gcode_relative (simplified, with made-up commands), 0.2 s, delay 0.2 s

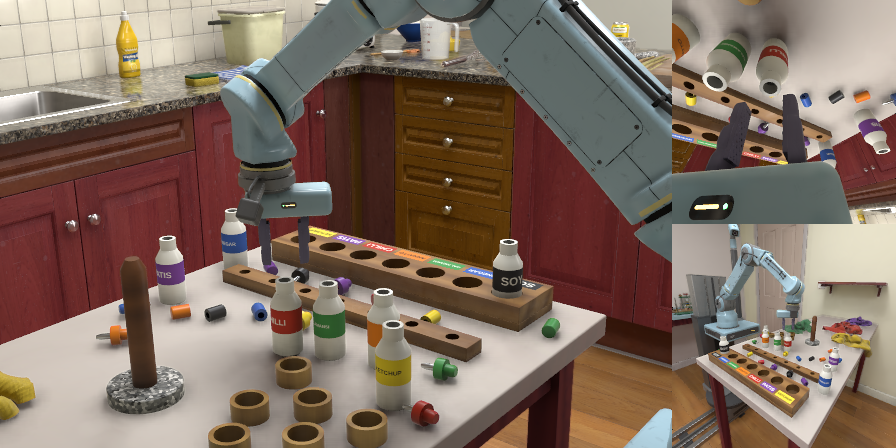R 639 15 133, 0 -1 -100, 71 70 -1, 35. Camera -103 737 506, 63 -71 -31, -76 -65 -3

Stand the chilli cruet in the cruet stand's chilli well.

G91 G1 X0.1 Y0.1 Z-6.0
